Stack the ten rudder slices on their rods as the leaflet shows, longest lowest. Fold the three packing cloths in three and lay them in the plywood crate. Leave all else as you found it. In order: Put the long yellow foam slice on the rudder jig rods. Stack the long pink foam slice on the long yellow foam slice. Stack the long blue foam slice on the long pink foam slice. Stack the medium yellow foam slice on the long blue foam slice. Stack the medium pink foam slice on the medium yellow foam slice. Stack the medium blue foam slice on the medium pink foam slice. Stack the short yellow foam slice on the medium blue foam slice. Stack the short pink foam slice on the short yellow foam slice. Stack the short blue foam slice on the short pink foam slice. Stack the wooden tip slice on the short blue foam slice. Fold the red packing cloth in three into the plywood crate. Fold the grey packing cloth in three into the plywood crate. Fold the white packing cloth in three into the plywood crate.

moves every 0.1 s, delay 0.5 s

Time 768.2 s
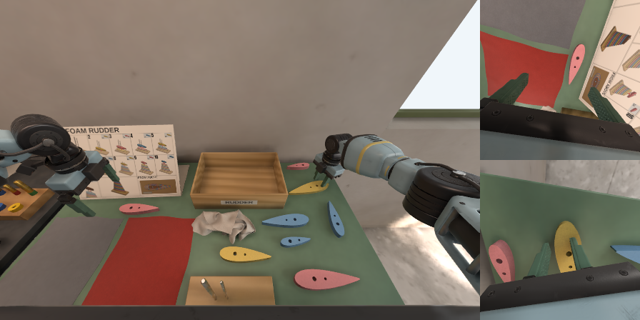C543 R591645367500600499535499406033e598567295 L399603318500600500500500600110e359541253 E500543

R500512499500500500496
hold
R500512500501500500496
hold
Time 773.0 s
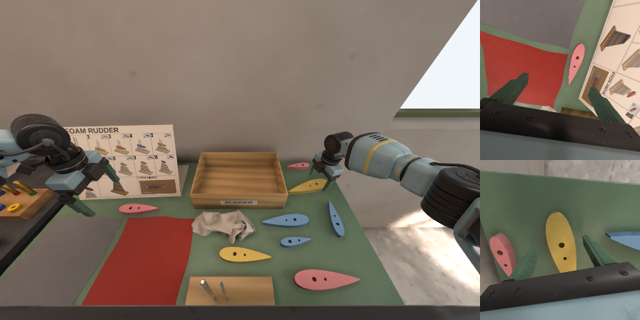C543 R587642364500600500529500404080e603566292 L399603318500600500500500600110e359541252 E500543

hold
hold
hold
hold
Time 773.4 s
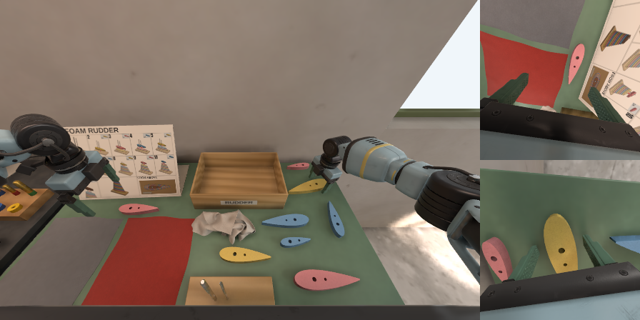C543 R587647364500600500529500404080e602568292 L399603318500600500500500600110e359541252 E500543

hold
R501499500
hold
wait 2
R500500501500500500497
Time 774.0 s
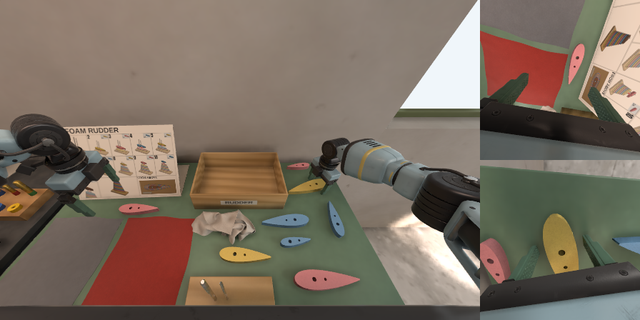C543 R587648364500600500529500404080e601568292 L399603318500600500500500600110e359541252 E500543

R500500501500500500496
hold
R500500500500500500497
hold
R500500500500500500497
